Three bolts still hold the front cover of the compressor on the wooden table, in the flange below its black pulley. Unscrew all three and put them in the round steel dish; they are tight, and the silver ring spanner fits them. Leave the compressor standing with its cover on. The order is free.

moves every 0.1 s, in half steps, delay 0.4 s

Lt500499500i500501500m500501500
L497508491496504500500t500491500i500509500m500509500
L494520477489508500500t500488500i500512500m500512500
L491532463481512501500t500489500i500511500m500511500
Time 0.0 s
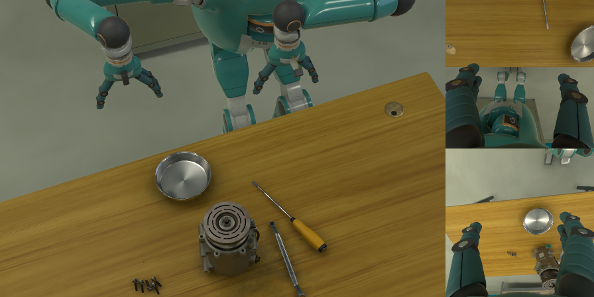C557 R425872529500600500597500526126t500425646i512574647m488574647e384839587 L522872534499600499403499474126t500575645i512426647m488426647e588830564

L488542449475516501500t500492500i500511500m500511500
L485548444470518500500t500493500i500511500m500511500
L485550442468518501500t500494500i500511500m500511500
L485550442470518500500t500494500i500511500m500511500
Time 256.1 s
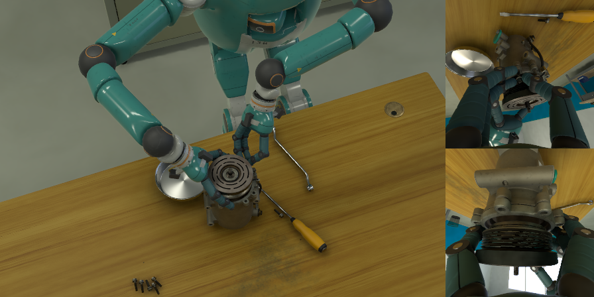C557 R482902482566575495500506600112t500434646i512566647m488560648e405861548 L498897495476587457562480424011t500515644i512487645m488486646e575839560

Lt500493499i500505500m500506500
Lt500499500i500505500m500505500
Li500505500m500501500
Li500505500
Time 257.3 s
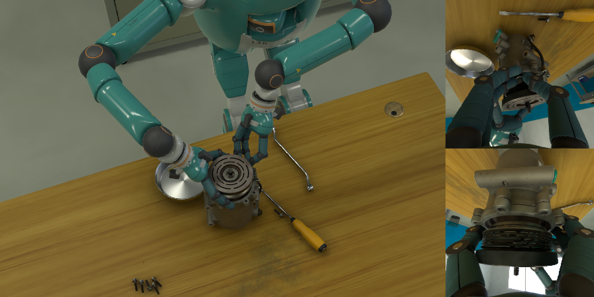C557 R482902482566575495500506600112t500434646i512566647m488560648e405861548 L497898495476587457562479424003t500512646i512495645m488489647e574839560

L498480501t500493497
L496482501
Li500499501m500506498
Li500501500
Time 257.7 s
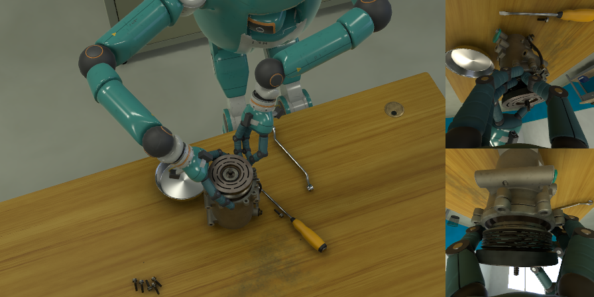C557 R482902482566575495500507600112t500434646i512566647m488560648e405861548 L498896495476587457562479424000t500510645i512498644m488489648e574839560

Lt500496499m500505498
Lt500496498i500503499
hold
R500500500 L500500500500500500500t500496498m500506498
Lt500497499m500505498
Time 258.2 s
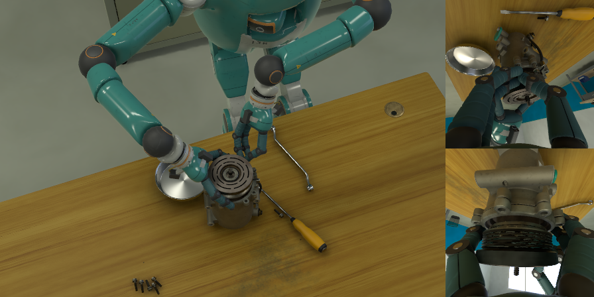C557 R482902482566575495500506600112t500434646i512566647m488560648e405861548 L497894495476587457562480424000t500505643i512497645m488494646e574838560

Lt500499500i500500501m500503499
hold
Li500501500m500503499
Lt500497499i500502499m500504499
Lt500499499i500500499m500502499
L501498502t500506501i500494501m500496500
Lt500511501i500488501m500490500
L501500502t500512502i500488502m500489501
L503506501498504501500i500491501m500490501
L502514499493508505500m500495500
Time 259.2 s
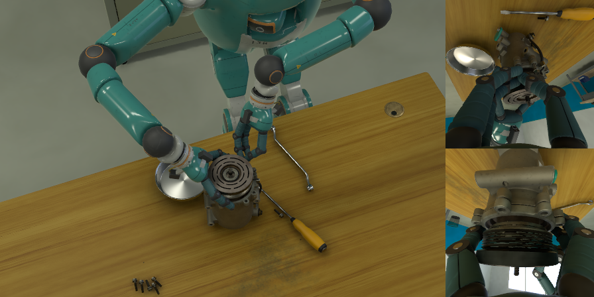C557 R482902482566575495500506600112t500434646i512566647m488560647e405861548 L497894495476587457561480424000t500505644i512496645m488495646e574838560

L502518499491510505500m500498500
L504518499491510505500
L502510499495508504500
L500504500
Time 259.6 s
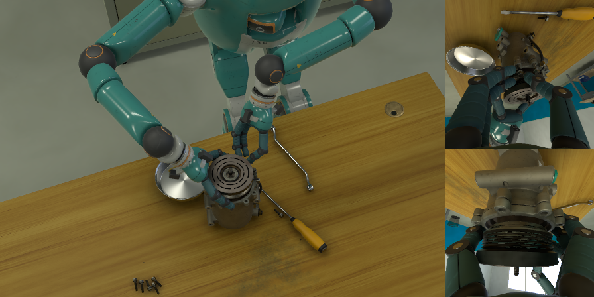C557 R482902482566575495500506600112t500434646i512566647m488560647e405861548 L497894496475587457561479423015t500517645i512485647m488485647e575838560

hold
hold
Lt500498500i500502500m500502500
L501500497t500494500i500505500m500505500
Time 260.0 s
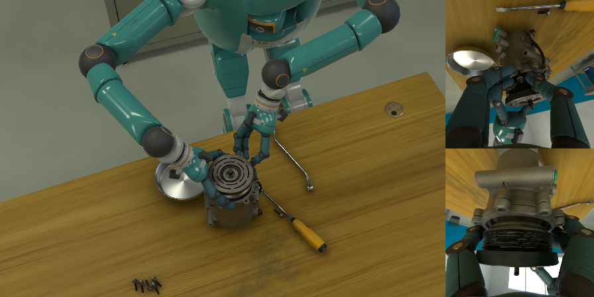C557 R482902482566575495500506600112t500434646i512566646m488560647e405861548 L498898495469583454556477420018t500518646i512483647m488483647e580841560

Li500505500m500505500
Lt500494500i500506500m500505500
Lt500494500i500506500m500505500
Lt500500499i500506500m500505500
Li500506499m500501499
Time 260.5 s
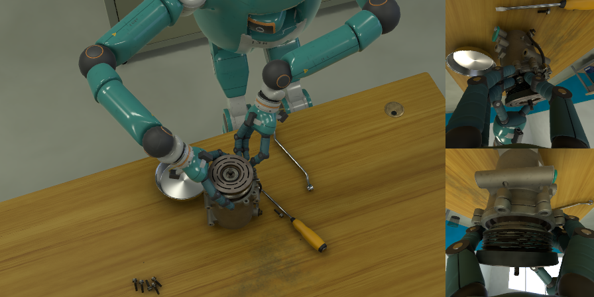C557 R482902482566575495500506600112t500434646i512566647m488560647e405861548 L498898495468583454556477420013t500515646i512485647m488485647e580841560

Lt500495498i500502499m500503499
Lt500489497i500504498m500505498
Lt500485495i500506497m500509497
Lt500486494i500506497m500511496
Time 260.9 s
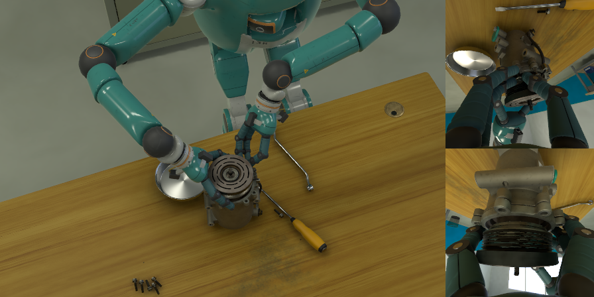C557 R482902482566575495500506600112t500434646i512566647m488560647e405861548 L498898495468583454556477420006t500513646i512492647m488488647e580841560

Lm500512495
L499498503
L499496503t500489495
L499494503
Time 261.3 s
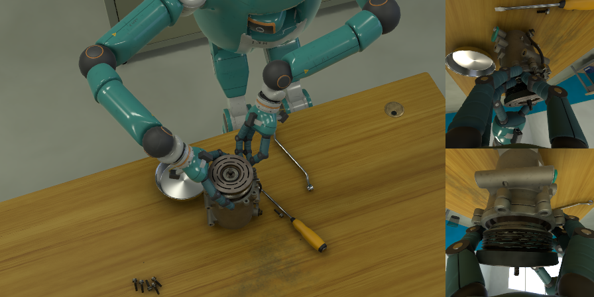C557 R482902482566575495500506600112t500434646i512566647m488560647e405861548 L498898495468583454556477420000t500510646i512497645m488488647e580841560

hold
hold
L498498501
L499498498
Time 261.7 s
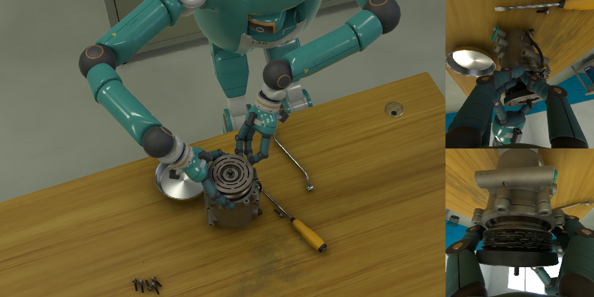C557 R482902482566575495500506600112t500434646i512566647m488560647e405861548 L498897495468583454556477420000t500509645i512499644m488488647e580841560

hold
L500496500
Lt500491496i500501500
Lt500490496m500512495
hold
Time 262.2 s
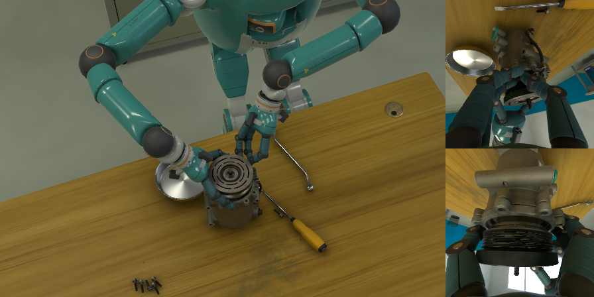C557 R482902482566575495500506600112t500434646i512566646m488560647e405861548 L498897494468583454556477420000t500509645i512499644m488488647e580841560

Li500502499m500513495
Lt500493497m500510496
L501500502t500498499i500501500m500503499
L499502503t500501500i500499500m500499500
L499504503505494496500t500502500i500497500m500498500
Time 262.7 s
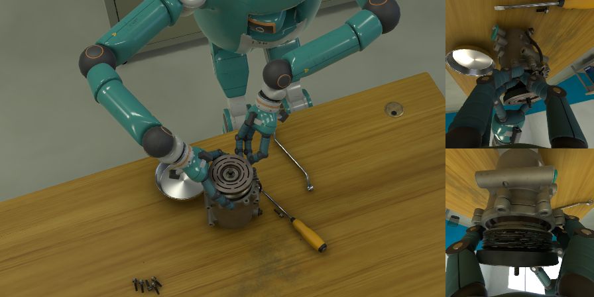C557 R482902482566575495500506600112t500434646i512566646m488560647e405861548 L498896494468583454556477420000t500508645i512498644m488488647e580841560

L498510501510490492500t500503500i500496500m500497500
L498510501508492493500t500504500i500495501m500496500
L498512501t500506500i500491502m500496500
Lt500505500i500491502m500499499
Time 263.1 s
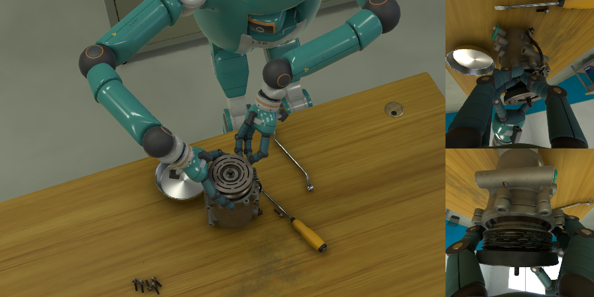C557 R482902482566575495500506600112t500434646i512566646m488560647e405861548 L498897495469583454556477420000t500510646i512498644m488487647e580841560

Lt500503500i500492502m500501499
Li500493502
Li500497501
L501500502t500496500i500504500m500504500
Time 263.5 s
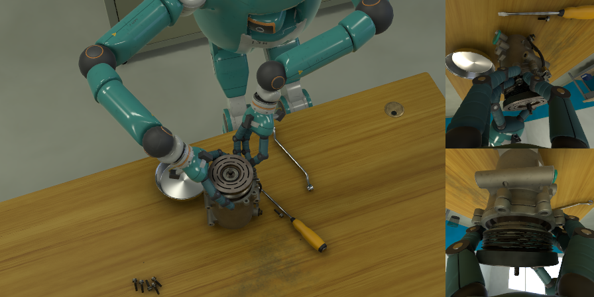C557 R482902482566575495500506600112t500434646i512566646m488560647e405861548 L497899495474586457559479422010t500515646i512493644m488483647e576841559

Lt500495500m500505500
Lt500495500i500505500m500505500
Lt500495500i500505500m500505500
Lt500499500i500505500m500505500
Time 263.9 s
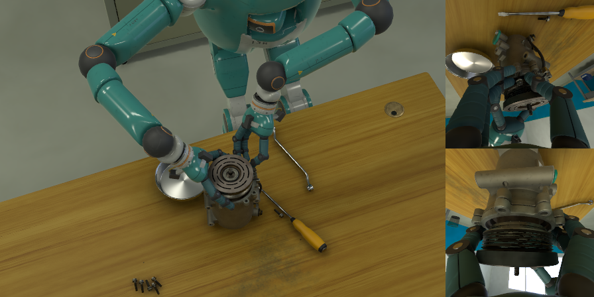C557 R482902482566575495500506600112t500434646i512566646m488560647e405861548 L497899495474586457559479422015t500517646i512485647m488484647e576841559

Li500505500m500501500
Lt500496498i500501499m500502498
Lt500492497i500503498m500504498
Lt500488495i500506497m500508497
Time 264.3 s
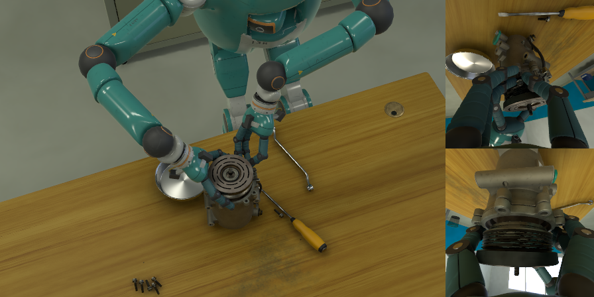C557 R482902482566575495500506600112t500434646i512566646m488560647e405861548 L498899495474586457559479422005t500512646i512491647m488489647e576841559

Li500507497
Lt500495498i500504499
L499502498
Lt500499500i500499500m500505498
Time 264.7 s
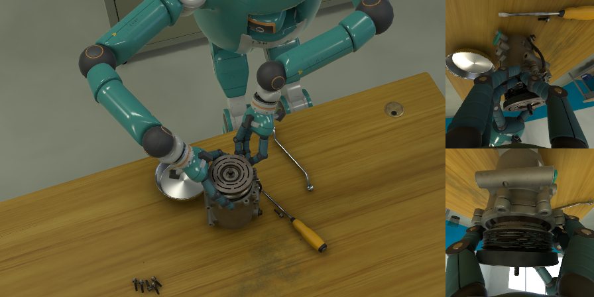C557 R482902482566575495500506600112t500434646i512566646m488560647e405861548 L498899495474586457559479422000t500508644i512493646m488491646e576841559

L500502500t500498499i500500499
Lt500496499i500501500m500506498
Lt500495497i500502499
Lt500498499i500500501m500504498
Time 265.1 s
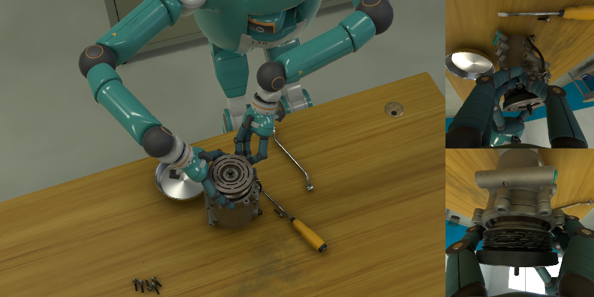C557 R482902482566575495500506600112t500434646i512566647m488560647e405861548 L498899495474586457559479422000t500506644i512497645m488491646e576841559

Lt500497499i500501500m500505498
Lt500498499i500499500
Lt500496499i500501500m500506498
L500498500t500495498i500502499
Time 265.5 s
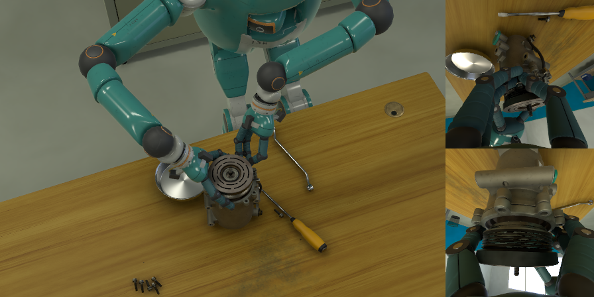C557 R482902482566575495500506600112t500434646i512566647m488560647e405861548 L498899495474586457559479422000t500507644i512497645m488491646e576841559

L500496500
L499494498t500494498m500507497
L499494498t500497499i500501500m500505498
L500496500t500498499
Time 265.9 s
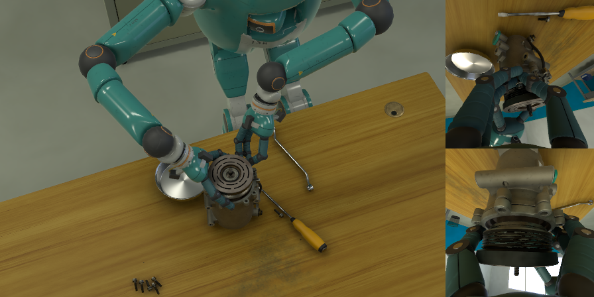C557 R482902482566575495500506600112t500434646i512566647m488560647e405861548 L498899495474586457559479422000t500507644i512497645m488492646e576841559

hold
Lt500497499
hold
L500498500
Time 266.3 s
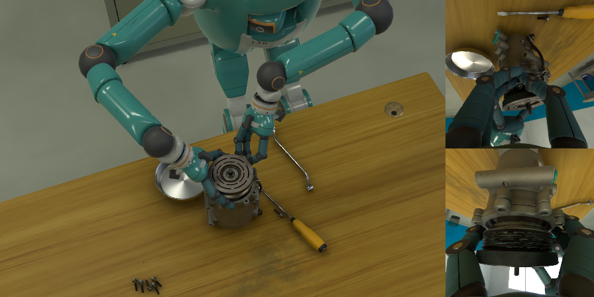C557 R482902482566575495500506600112t500434646i512566647m488560647e405861548 L498898494474586457559479422000t500507645i512497645m488491646e575841559

Rt500530502 L500496500
L500492500
L500490500
Rt500532502 L501488504m500507497
L508488522t500496498i500502499m500509496
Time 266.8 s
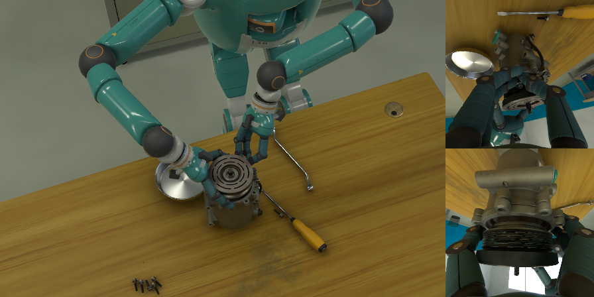C557 R482902482566575495500506600112t500434646i512566647m488560647e405861548 L498898494474586457559479422000t500507645i512497645m488492646e576841559

L516494543t500497499i500501499m500507497e536474510
Rt500530502 L503506559497500499500
L481516565497500497500m500506498
L458526558494502496500i500501500
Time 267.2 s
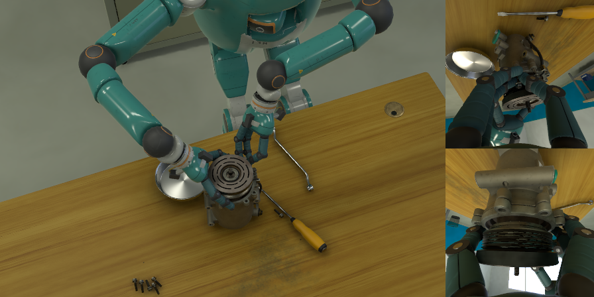C557 R482902482566575495500506600112t500434646i512566646m488560647e405861548 L498897495474587457559479422000t500507645i512497645m488491647e576840560

L443532547493502494500
Rt500531502 L434536540493502494500
L433536533494500496500
L432538519495500498500e426512502
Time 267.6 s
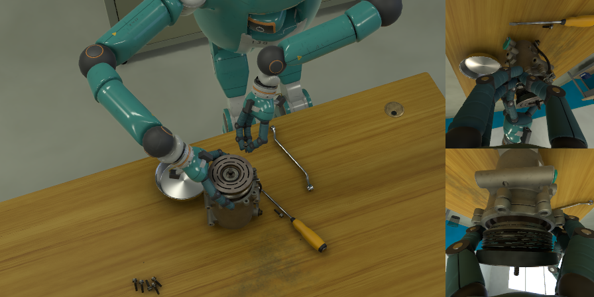C557 R482902482566575495500506600112t500434646i512566647m488560647e405861548 L497897506475586455559477423000t500507645i512497645m488492646e580836561

L431542504495502498500e422522503
L430544490
L435546479500500500500
L437544474
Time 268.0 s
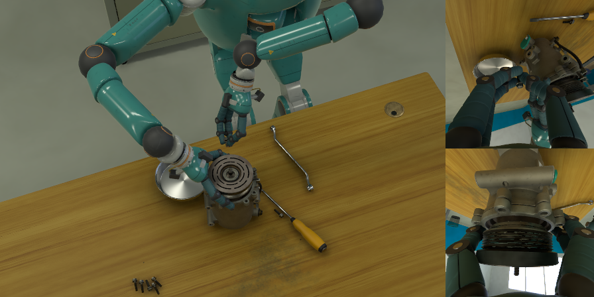C557 R482902482566575495500506600112t500434646i512566647m488560647e405861548 L484904515478584451557470423000t500507645i512497645m488492647e568837561

L439544474t500495498i500502499m500507497
L450544474t500494497i500503498m500508496
L463544475t500493497i500504498m500509496
L478544474t500492496i500505498m500510496
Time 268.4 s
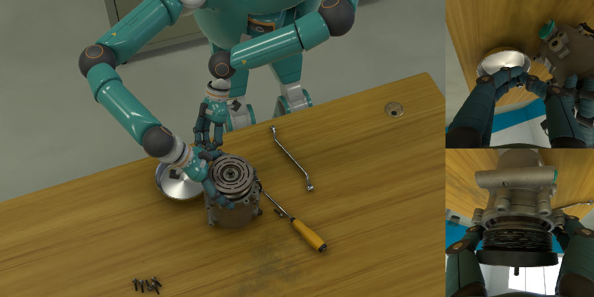C557 R482902482566575495500506600112t500434646i512566646m488560647e405861548 L469914513478584449556468424000t500507645i512497645m488492647e551845562

L485544476t500491496i500505498
L490540478498500501500t500495498i500502499m500508497
L493534481t500498499i500499500m500506497
L498520488
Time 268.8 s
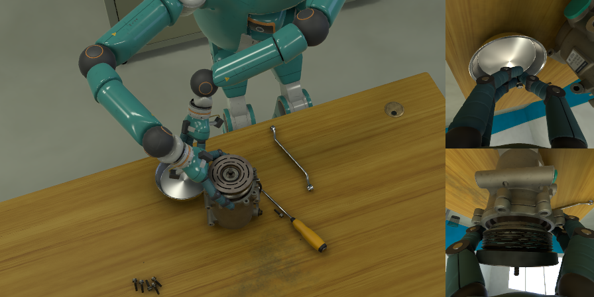C557 R482902482566575495500506600112t500434646i512566647m488560647e405861548 L458924507479584450556469423000t500506645i512497645m488492646e537857565

L499506496
Lt500495498m500505498
Lt500494498i500501500m500506498
Lt500495498m500505498
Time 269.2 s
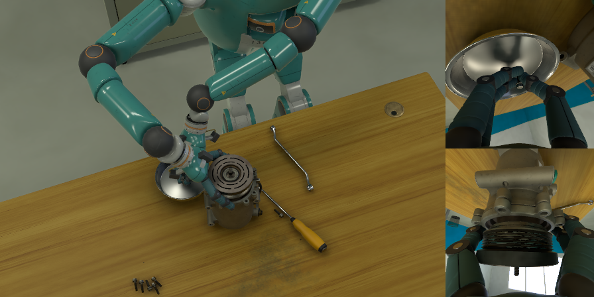C557 R482902482566575495500506600112t500434646i512566647m488560647e405861548 L456933503478584450556468424000t500507645i512497645m488492646e531866569

L500502500t500498499m500502499
L498500501t500501500i500499500m500499500
Lt500503500i500497500m500498500
Lt500504500i500496500m500497500
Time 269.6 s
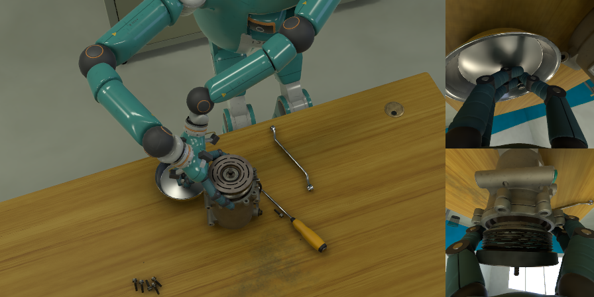C557 R483902482566575495500506600112t500434646i512566647m488560647e405861548 L456933502478583449556468424000t500507645i512498644m488493646e531866569

Lt500505500i500495500m500496500
Lt500508500i500486502m500491500
Li500483503m500493501
Li500481503
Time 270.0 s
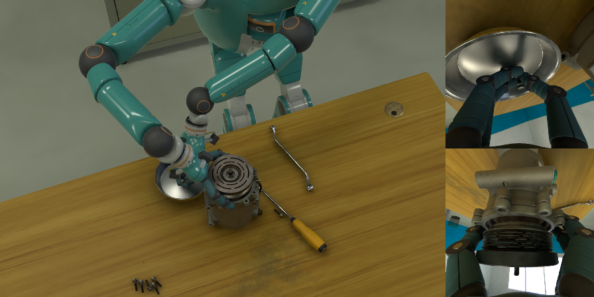C557 R482902482566575495500506600112t500434646i512566646m488560647e405861548 L456933502478583449556468424000t500509645i512498644m488491646e530866569

Li500482504
L500500504i500489504m500501500
L502486512t500497499i500497503m500503499
L505466519t500492498i500502501m500506498e522458485
